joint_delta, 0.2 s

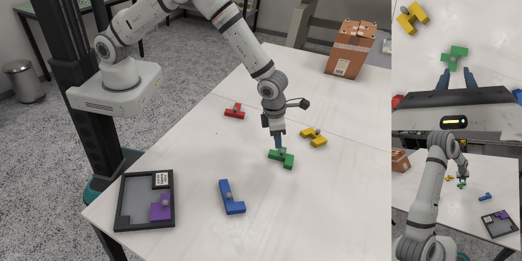R joints 13 48 87 11 30 -31, 716 -127 99, 27 4 -96, 15 -99 0, 34. Torso joints 481. Base. Camera 610 -804 686, -20 73 -66, 96 27 1

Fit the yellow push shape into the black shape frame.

R463537427523519479500
